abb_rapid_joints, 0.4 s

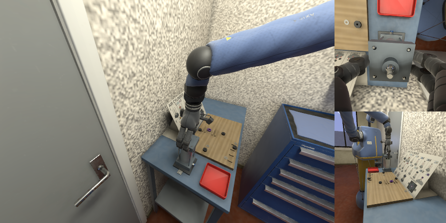R joints 125 22 -108 127 -68 22 35, 557 -4 191, 1 -1 -100, -94 35 -2, 78, tips 0 -50 176, 15 50 178, -15 50 178. Torso joints 634. Base. Camera 142 14 619, 82 17 -55, 20 -98 0
MoveAbsJ [124.6,21.9,-108.3,127.1,-67.6,21.9,35.1], vmax, fine, tool0;
g_MoveTo 77.7;
Set_thumb [0.0,-50.0,176.2];
Set_index [15.2,50.2,178.1];
Set_middle [-15.2,50.2,178.1];
Set_torso [633.7];
Set_base [0.0,0.0,0.0];

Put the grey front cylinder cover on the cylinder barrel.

MoveAbsJ [124.5,22.1,-108.3,127.0,-67.4,22.2,34.9], vmax, fine, tool0;
g_MoveTo 63.2;
Set_thumb [0.0,-23.6,171.4];
Set_index [15.2,28.5,175.1];
Set_middle [-15.2,28.4,175.1];
